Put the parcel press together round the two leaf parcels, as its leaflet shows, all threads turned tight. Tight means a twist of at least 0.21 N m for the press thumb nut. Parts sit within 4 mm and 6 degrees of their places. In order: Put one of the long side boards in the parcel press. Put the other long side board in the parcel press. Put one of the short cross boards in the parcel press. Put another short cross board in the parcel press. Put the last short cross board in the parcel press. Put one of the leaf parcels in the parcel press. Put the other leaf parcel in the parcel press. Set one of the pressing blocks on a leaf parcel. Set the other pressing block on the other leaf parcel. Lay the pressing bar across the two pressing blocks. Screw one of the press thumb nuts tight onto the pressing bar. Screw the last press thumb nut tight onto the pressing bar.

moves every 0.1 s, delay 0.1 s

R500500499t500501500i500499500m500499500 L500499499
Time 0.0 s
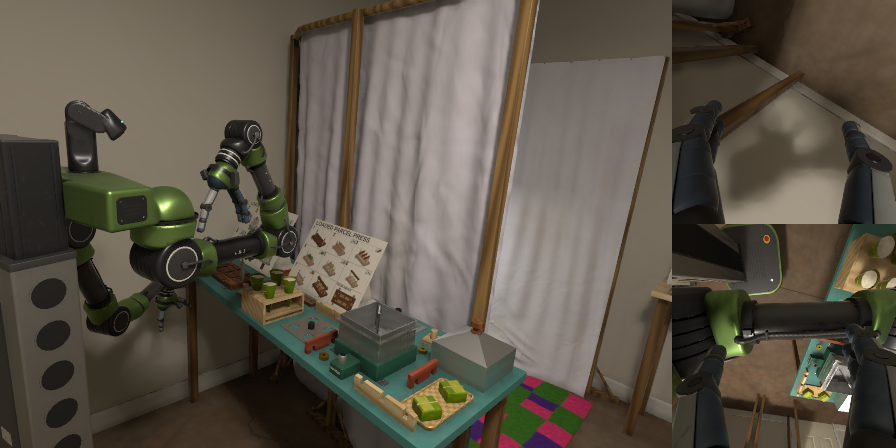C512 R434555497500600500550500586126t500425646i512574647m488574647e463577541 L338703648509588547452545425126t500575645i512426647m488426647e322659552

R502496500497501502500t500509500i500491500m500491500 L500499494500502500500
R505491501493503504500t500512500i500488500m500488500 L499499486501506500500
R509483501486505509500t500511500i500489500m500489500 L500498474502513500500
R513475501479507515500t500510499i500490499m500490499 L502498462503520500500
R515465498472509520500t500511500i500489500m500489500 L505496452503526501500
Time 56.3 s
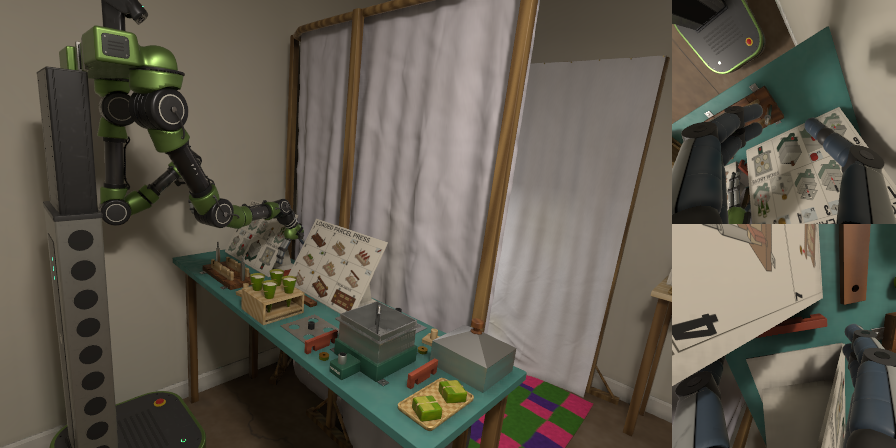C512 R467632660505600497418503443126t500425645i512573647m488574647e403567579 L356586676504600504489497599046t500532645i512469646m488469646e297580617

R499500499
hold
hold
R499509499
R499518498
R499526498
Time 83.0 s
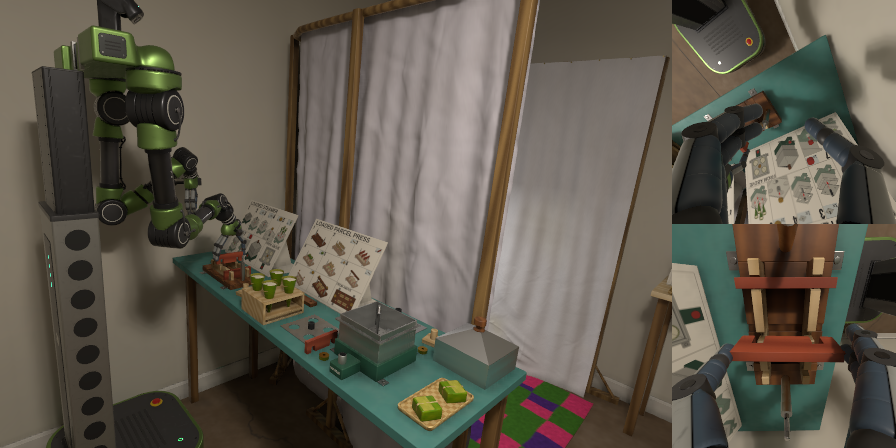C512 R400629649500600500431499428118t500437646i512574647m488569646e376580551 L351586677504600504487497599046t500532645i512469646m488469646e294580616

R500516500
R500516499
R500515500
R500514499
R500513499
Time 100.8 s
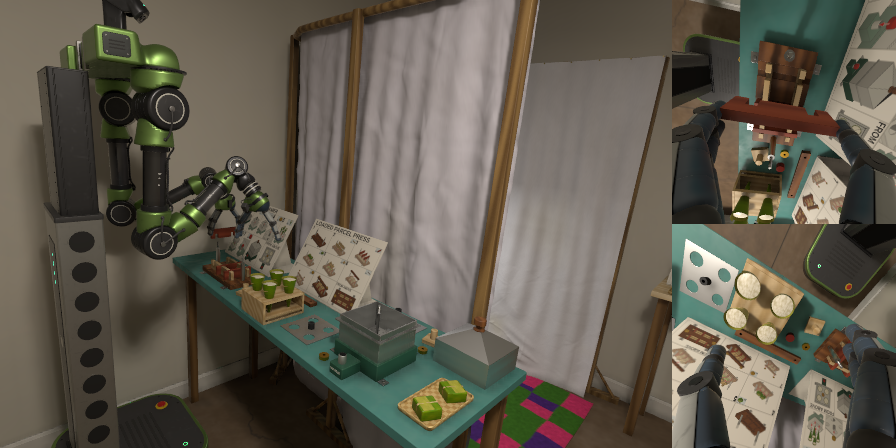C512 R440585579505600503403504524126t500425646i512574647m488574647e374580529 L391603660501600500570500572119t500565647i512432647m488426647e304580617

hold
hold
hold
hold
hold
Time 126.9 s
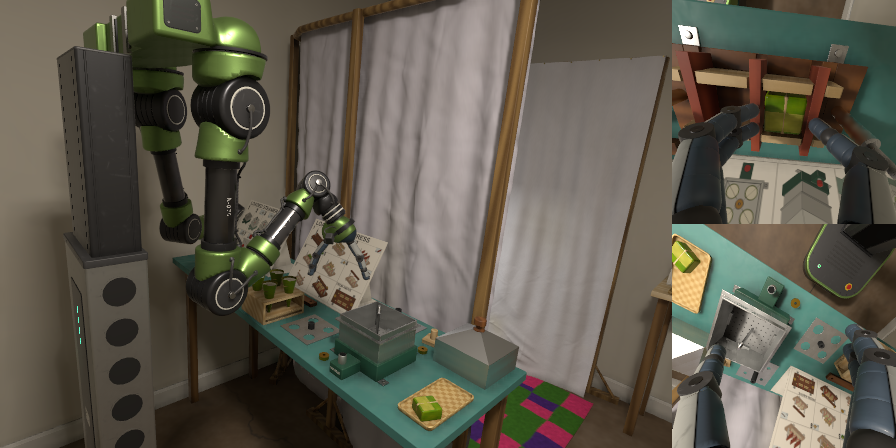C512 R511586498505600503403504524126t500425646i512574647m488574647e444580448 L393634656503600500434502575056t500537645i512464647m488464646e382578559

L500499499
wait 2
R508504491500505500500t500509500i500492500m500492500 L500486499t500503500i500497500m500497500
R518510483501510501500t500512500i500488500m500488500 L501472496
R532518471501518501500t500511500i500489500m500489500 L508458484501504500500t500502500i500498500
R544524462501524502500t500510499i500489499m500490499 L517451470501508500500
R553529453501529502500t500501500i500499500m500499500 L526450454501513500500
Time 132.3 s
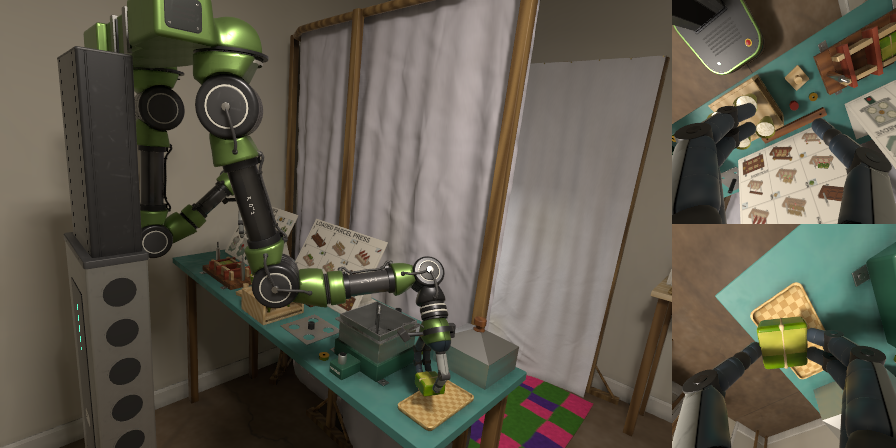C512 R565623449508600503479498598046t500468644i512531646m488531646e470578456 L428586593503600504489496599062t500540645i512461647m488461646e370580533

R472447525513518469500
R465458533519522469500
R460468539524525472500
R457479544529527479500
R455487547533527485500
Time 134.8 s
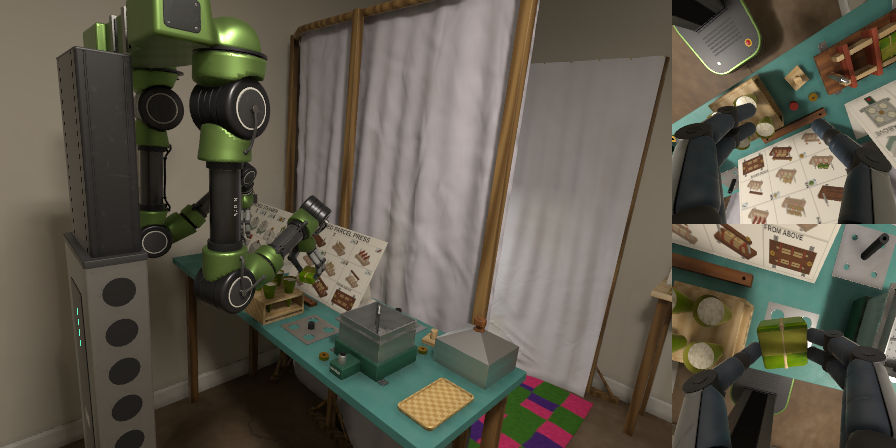C512 R486603547515597521583499445046t500468644i512531646m488531646e452580459 L428586593503600504489496599062t500540645i512461647m488461646e370580533

R472497533483522515500
R477497526488518509500
R484498516494512504500
hold
hold
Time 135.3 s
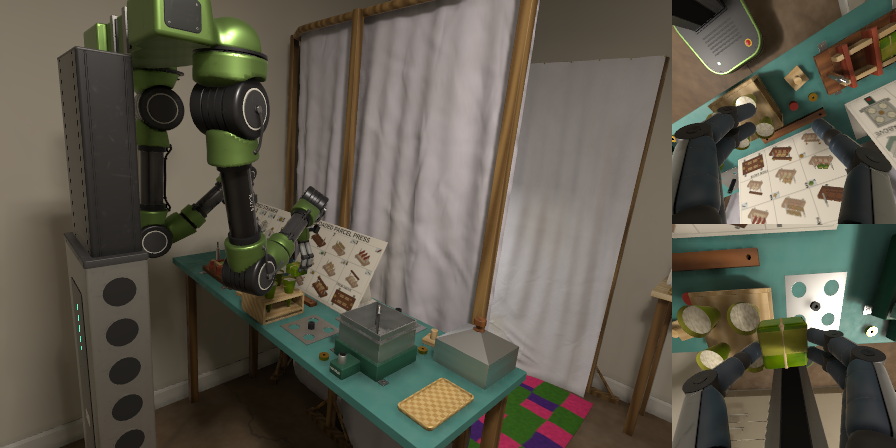C512 R477603558500600500566500425046t500468644i512531646m488531646e457578471 L428586593503600504489496599062t500540645i512461647m488461646e370580533

hold
hold
Rt500522495m500479495
hold
hold
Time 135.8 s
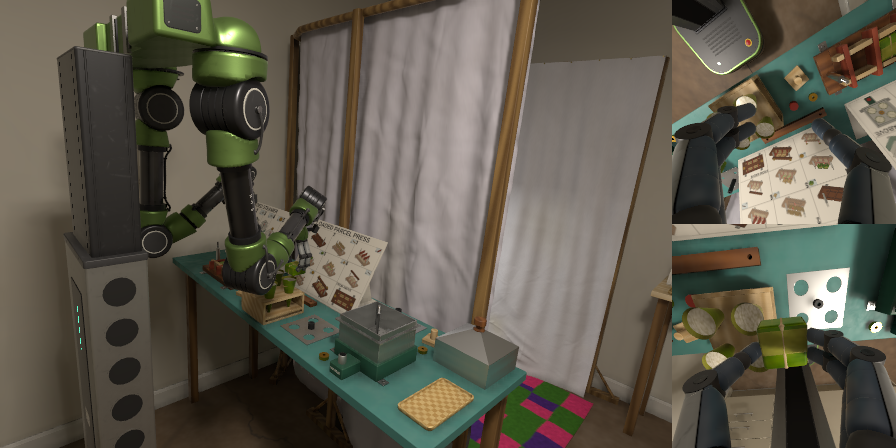C512 R477603559500600500565500424046t500468645i512531646m488531646e457578471 L428586593503600504489496599062t500540645i512461647m488461646e370580533

R500499498
hold
hold
hold
hold
B500504500
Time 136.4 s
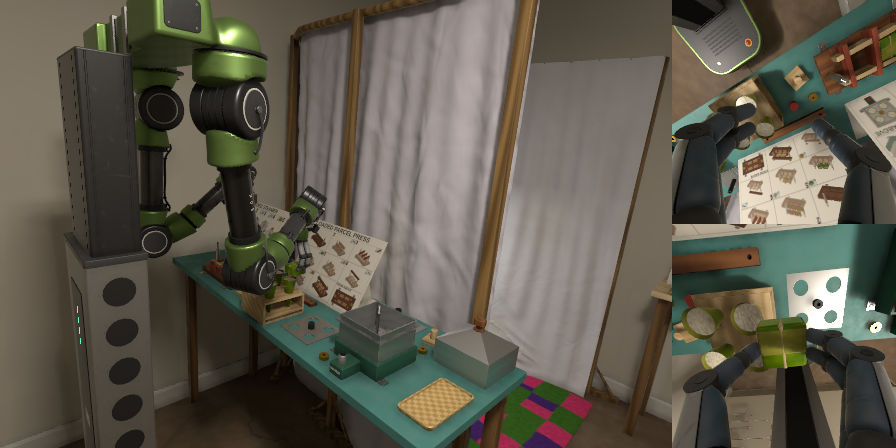C512 R477603558500600500565500424046t500467645i512530646m488531646e457579471 L428586593503600504489496599062t500540645i512461647m488461646e370580533

B500512500
B500520500
B500528500
B500536500
B500544500
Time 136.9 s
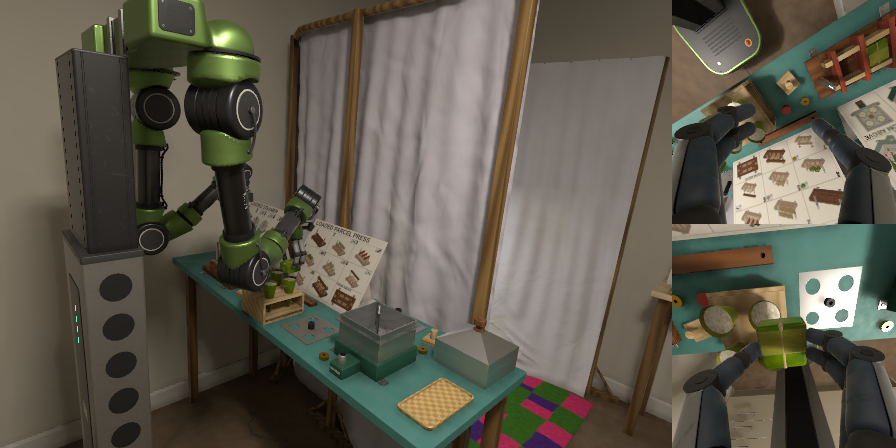C512 R469603567500600500565500424046t500467645i512530646m488531646e448579480 L420586602503600504489496599062t500540645i512461647m488461646e362580542

B501549500
B501554500
B500558500
B500562500
B500564500
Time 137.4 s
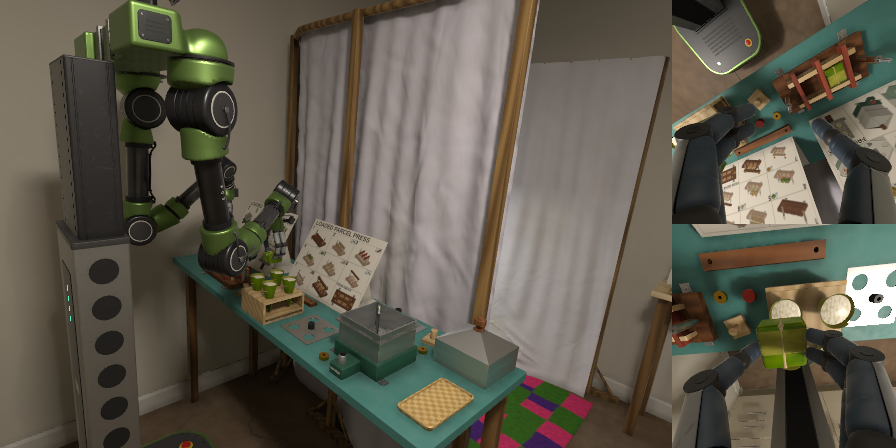C512 R449603591500600500565500424046t500467645i512530646m488531646e429579504 L400586625503600504489496599062t500540645i512461647m488461646e342580565

B500565500
B500565500
B500564500
B500562500
B501559501
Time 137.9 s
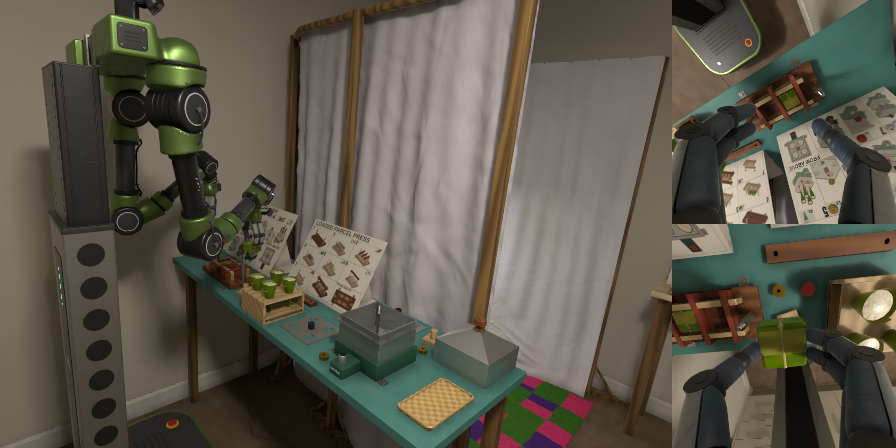C512 R425603618500600500565500424046t500467645i512530646m488531646e405579530 L377586652503600504489497599062t500540645i512461647m488461646e319580592

B501555501
B500550500
B500544499
B500537500
B500529500
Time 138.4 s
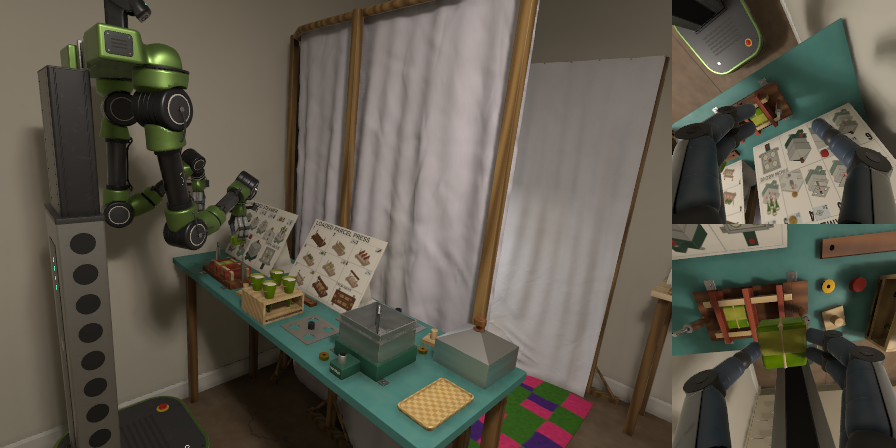C512 R408603638501600500565499424046t500467645i512530646m488531646e388579550 L359586673503600504489497599062t500540645i512461647m488461646e302580612

B500521500
B500513500
hold
hold
hold
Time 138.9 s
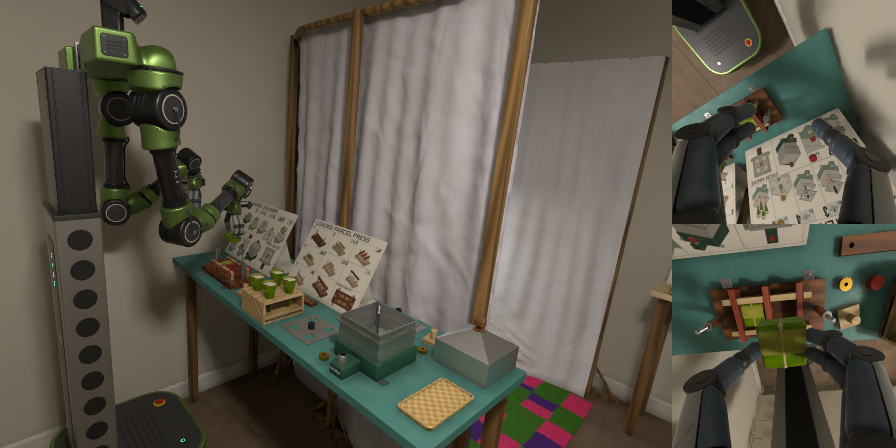C512 R404603642500600500565500424046t500467645i512530646m488531646e384579555 L355586677503600504489496599062t500540645i512461647m488461646e298580617

hold
hold
hold
R499515500
R499531500499500499500
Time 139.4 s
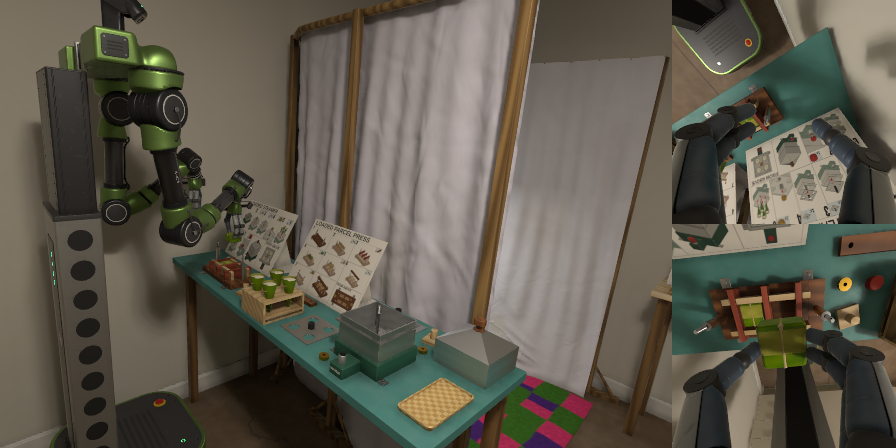C512 R404604643500600500565500424046t500467645i512530646m488530646e384579555 L355586677503600504489496599062t500540645i512461647m488461646e298580616

R499551500
R499561501499501499500
R499558500
R499547500500500499500
R499529499
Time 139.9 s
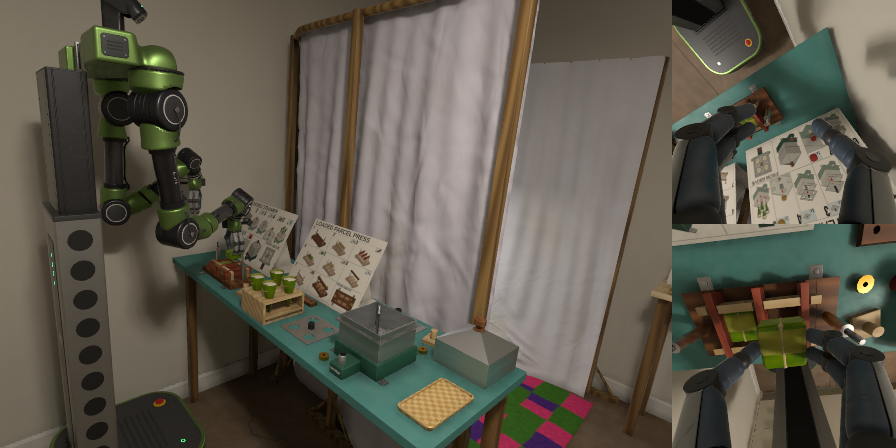C512 R404625643501600498565498424046t500467645i512530646m488530646e382579551 L355586677503600504489496599062t500540645i512461647m488461646e298580616

hold
hold
R500501499
hold
hold
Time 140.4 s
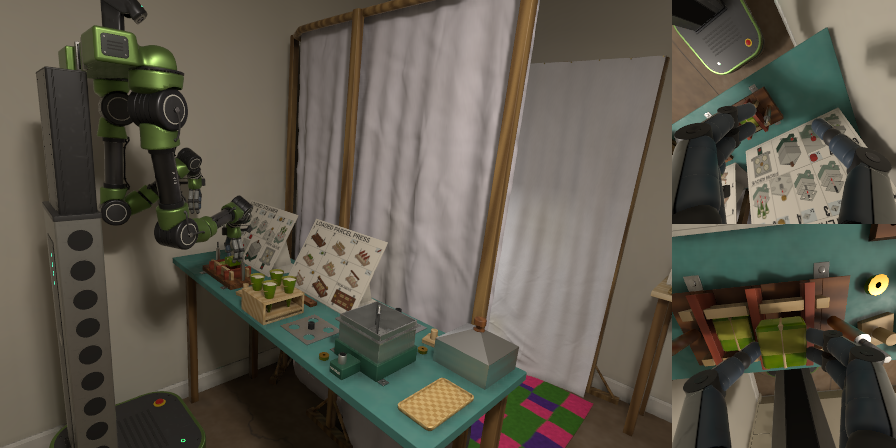C512 R404629643502600498565498424046t500467645i512530646m488530646e382579551 L355586677503600504489496599062t500540645i512461647m488461646e298580616

hold
R500501499501500499500
R501503498
R501508498501500499500
R501511498
R500511499
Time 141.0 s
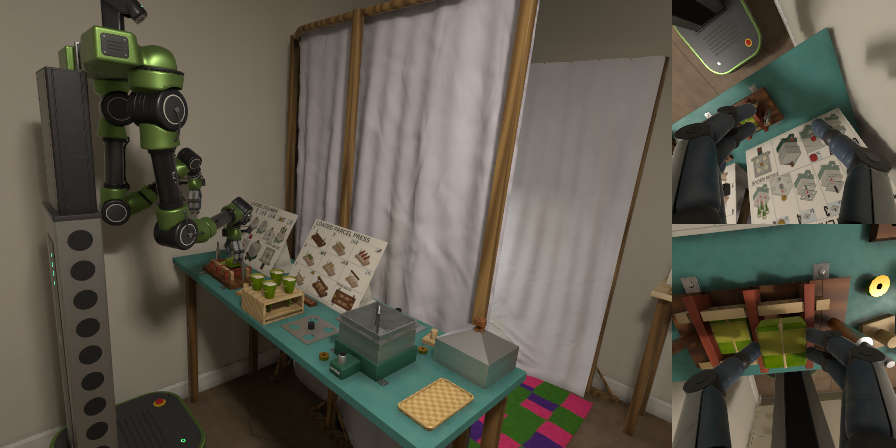C512 R405631643503600499565498424046t500467645i512530646m488530646e382579550 L355586677503600504489496599062t500540645i512461647m488461646e298580616

R499510499
R499508499
R499505499
hold
R500501499
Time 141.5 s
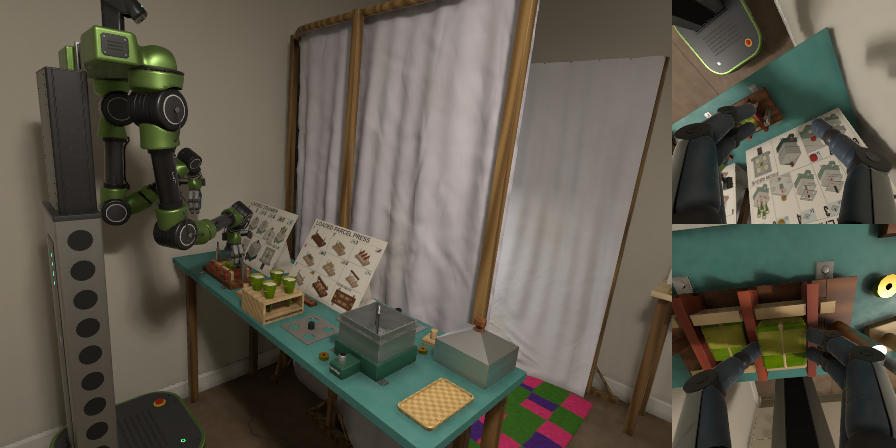C512 R404635643503600499565498424046t500467645i512530646m488530646e382579550 L355586677503600504489496599062t500540645i512461647m488461646e298580616

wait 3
R499499499t500518495i500486496m500485496
R499498499t500506499i500495499m500495499
Rt500499500i500501500m500501500
Rt500498500i500502500m500502500
R499497499t500497500i500503500m500503500
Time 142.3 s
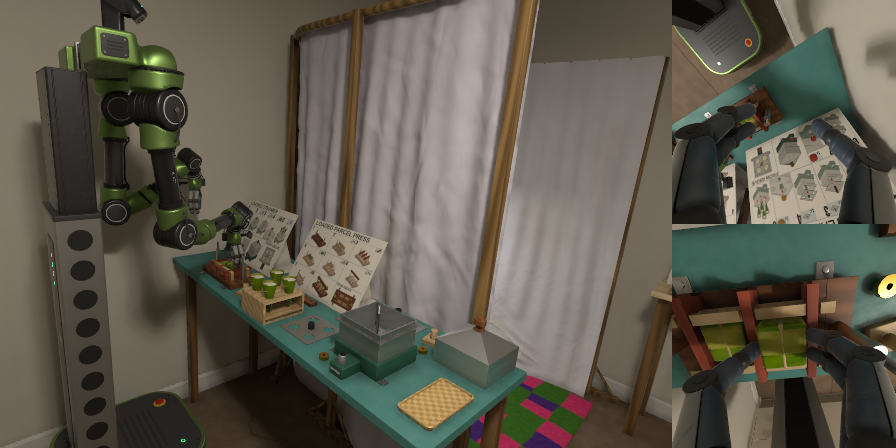C512 R404635643503600499565498424049t500466645i512532646m488532646e382579550 L355586677503600504489496599062t500540645i512461647m488461646e298580616

Rt500497500i500504500m500504500
hold
R500499499i500503500m500503500
hold
hold
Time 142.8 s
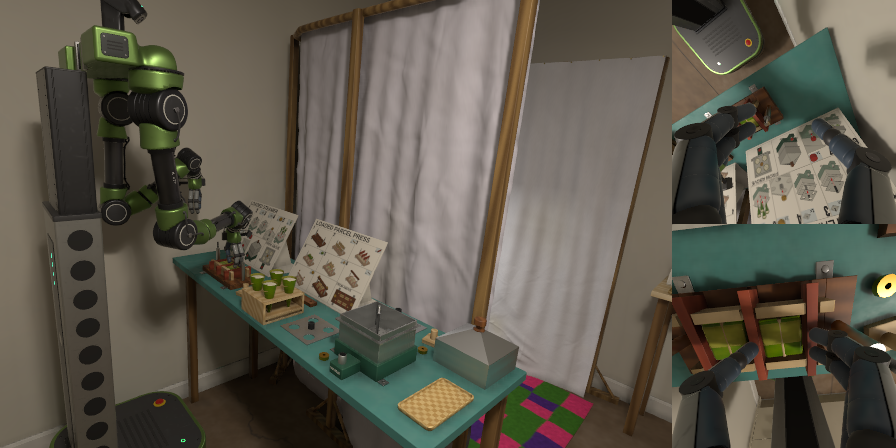C512 R404634643503600499565498424057t500463645i512536646m488536646e382579550 L355586677503600504489496599062t500540645i512461647m488461646e298580616

hold
R500498506500500501500t500508500i500492500m500492500
R500496515501500503500t500512500i500488500m500488500
R500495526t500512500m500488500
R501495535t500512500i500488500m500488500
R501497540t500503500i500498500m500498500
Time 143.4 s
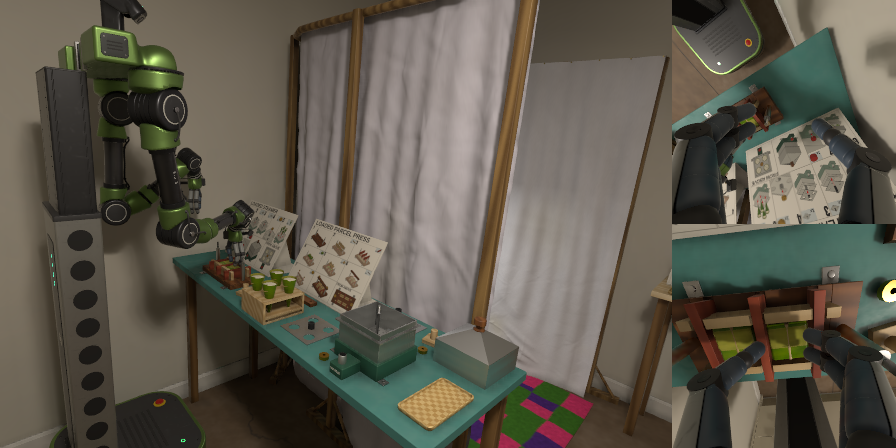C512 R405633648500600500565500424035t500474645i512526646m488526646e384578556 L355586677503600504489496599062t500540645i512461647m488461646e298580616

R501498542t500510497i500492498m500493498
R500499538t500503500i500496500m500496500
R500500532t500508498i500494499m500494499
R500501523t500500501i500500501m500500501
R500502516t500504499i500497499m500497499
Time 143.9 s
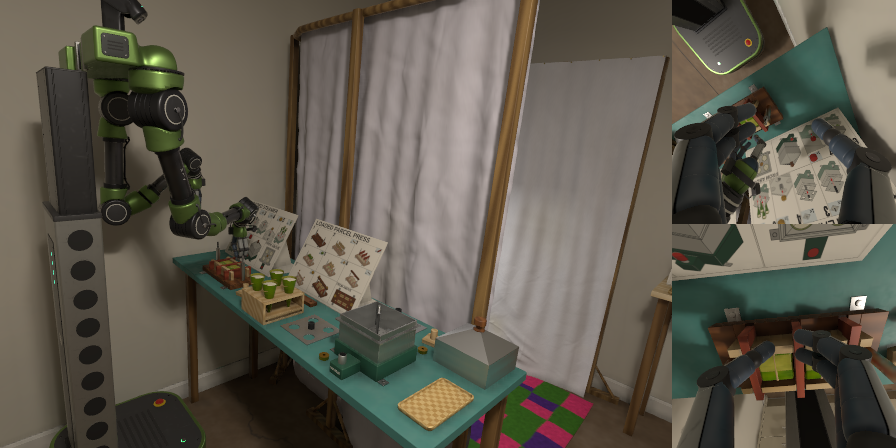C512 R405633664500600500565500424018t500483644i512518646m488518646e388574570 L355586677503600504489496599062t500540645i512461647m488461646e297580616

R500506508t500510497i500492498m500492498
R499510502t500501500i500499500m500499500
R498509498t500495502i500502501m500502501
R496506496
R495502495
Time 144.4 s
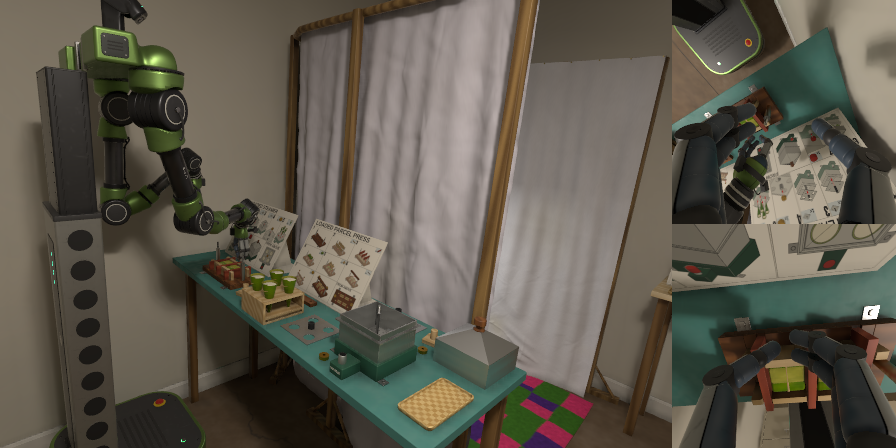C512 R405636666500600500565500424015t500484644i512516646m488516646e388573571 L355586677503600504489496599062t500540645i512461647m488461646e297580616

R495501495i500501501
R496500496
hold
R500498499
R502496501m500501501
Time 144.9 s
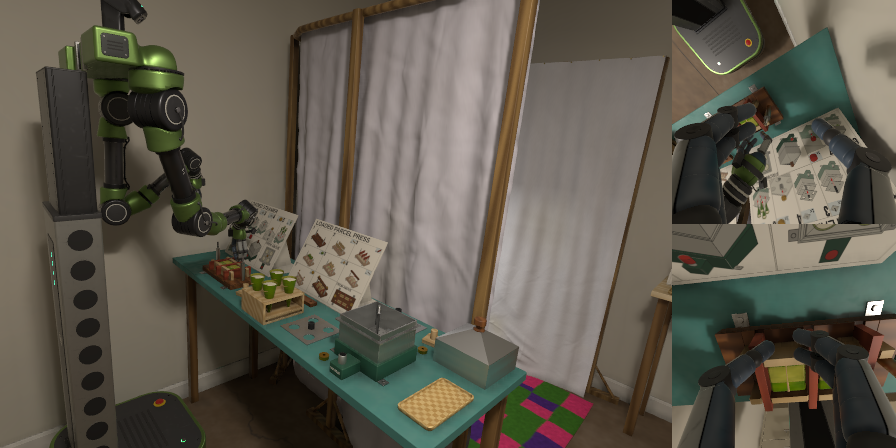C512 R404636665500600500565500424020t500481645i512518647m488518646e388574570 L355586677503600504489496599062t500540645i512461647m488461646e297580616

R502492501
R500488499
R488487489
R477489479m500499500
R478493479
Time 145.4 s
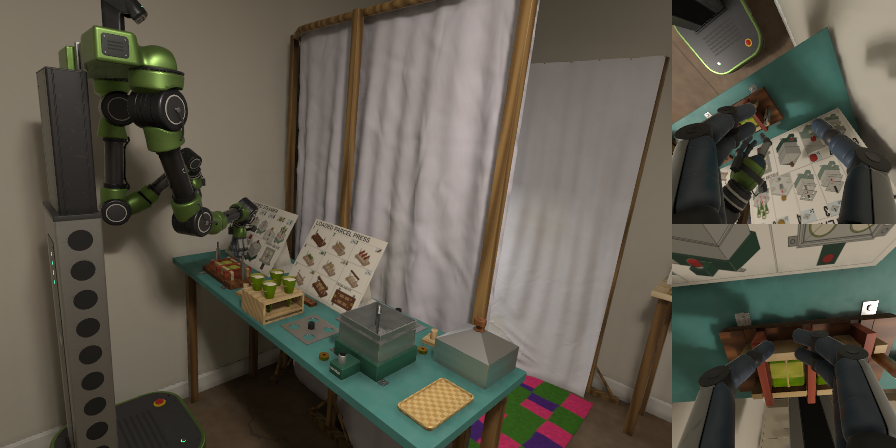C512 R403633664500600500565500424021t500481645i512518647m488519647e386575567 L355586677503600504489496599062t500540645i512461647m488461646e298580616

R486496486
hold
R498499498
hold
hold
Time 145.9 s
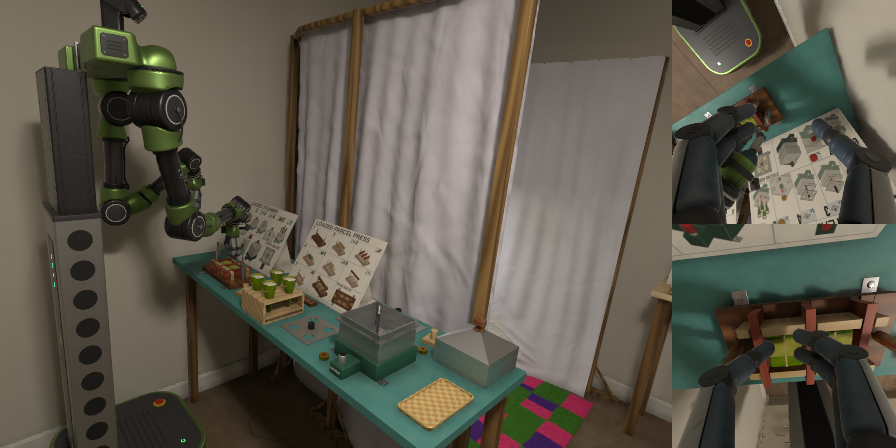C512 R398632660500600500565500424020t500481645i512518647m488518647e385576564 L355586677503600504489496599062t500540645i512461647m488461646e298580616

hold
hold
R500487499t500492500i500508500m500508500
R501474498t500483500i500516500m500517500
R505456490t500480500i500520500m500520500
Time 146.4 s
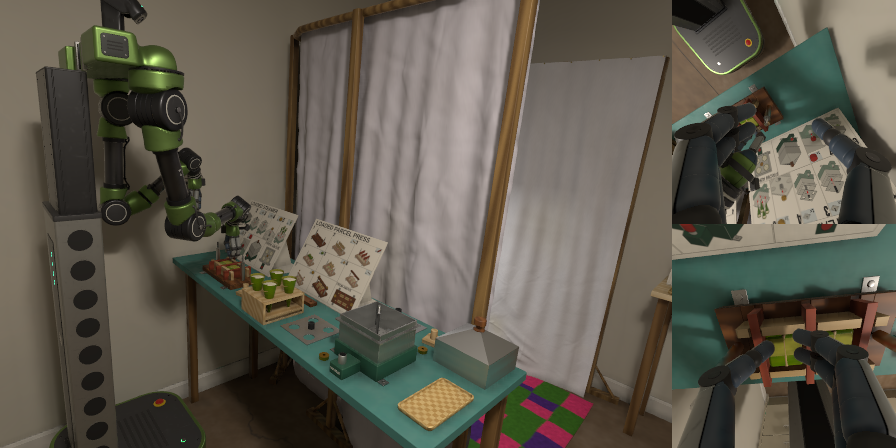C512 R398630660500600500565500424027t500477646i512521647m488521647e385576564 L355586677503600504489496599062t500540645i512461647m488461646e298580616

R511446479
R520449460499500499500
R529460444
R535475433498500499500
R538487427498500499500
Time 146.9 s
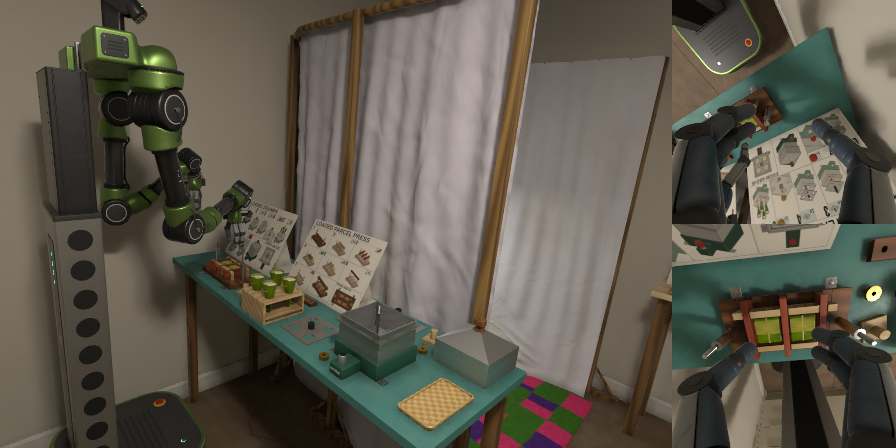C512 R405612648501600500565500424061t500460646i512538647m488538647e384579555 L355586677503600504489496599062t500540645i512461647m488461646e298580616

R539498425
R539507425498501499500
R537518428497501498500
R534529433
R526539447
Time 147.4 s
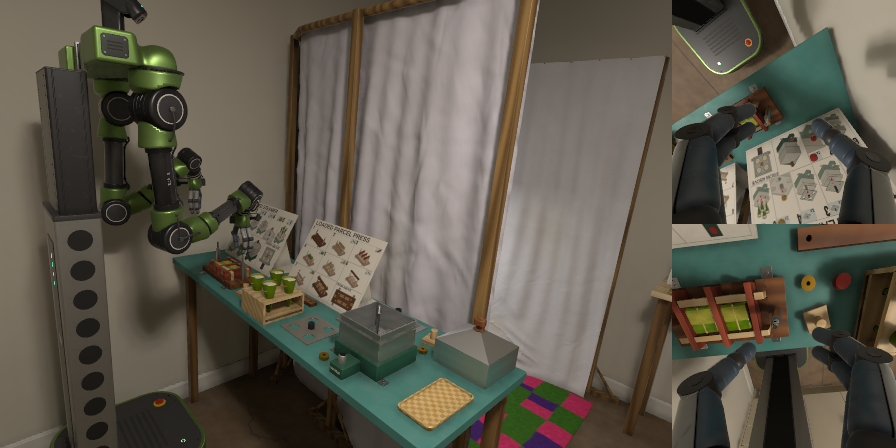C512 R420613618502600498565497424062t500460646i512539647m488539647e378580539 L355586677503600504489496599062t500540645i512461647m488461646e298580616

R518546462
R510544478
R505536489
R501522496
R500511498
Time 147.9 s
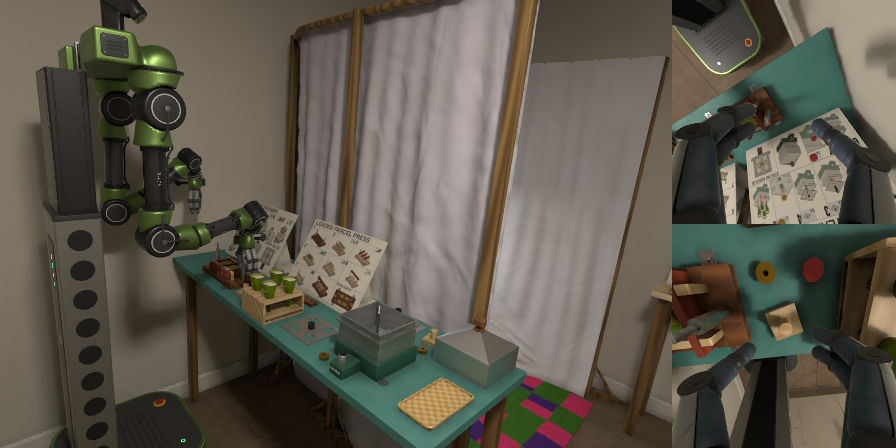C512 R426629606502600497565496424062t500460646i512539647m488539647e373580535 L356586677503600504489496599062t500540645i512461647m488461646e298580617

hold
hold
hold
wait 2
R499509500t500508500i500492500m500492500
R499518500t500512500i500488500m500488500
